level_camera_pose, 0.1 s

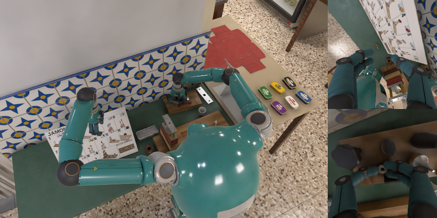R 74 1299 959, -1 100 0, 98 0 18, 11, tips 0 -16 129, 12 10 130, -12 15 131. L -310 994 593, 0 100 0, 15 0 99, 39, tips 0 28 145, 12 -28 146, -12 -28 146. Base. Camera 1336, -1 82 57, 100 1 0
R519825490499600500598500518011t500500500i500500500m500500500 L422748398500600500515500599039t500500500i500500500m500500500 B500500500

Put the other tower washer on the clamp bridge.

R518818488499600500598500518000t500506497i500496498m500492496 Lt500499500i500501500m500501500
